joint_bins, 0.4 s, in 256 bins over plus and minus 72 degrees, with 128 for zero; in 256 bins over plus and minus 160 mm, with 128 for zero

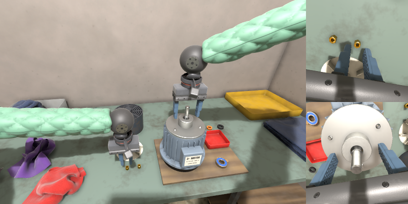R joints -19 130 20 133 117 -63 63, 544 -325 238, 0 0 -100, 23 97 0, 76. L joints 91 23 -100 120 86 -81 84, 567 -79 48, 0 0 -100, 22 97 0, 23. Torso joints 624. Camera 146 -36 568, 81 -31 -50, -36 -93 0

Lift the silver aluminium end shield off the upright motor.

125 128 127 129 124 132 130 177 128 128 128 128 128 128 128 53 128
